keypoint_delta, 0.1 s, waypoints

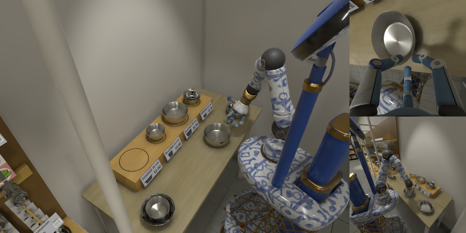R 286 996 1100, -42 90 -12, 85 44 28, 24, tips 0 -20 147, 17 10 146, -17 10 147. Camera 1107, -4 65 76, 100 5 0

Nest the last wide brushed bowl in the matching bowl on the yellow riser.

R501503499498498497505501501t500500500i500500500m499500500
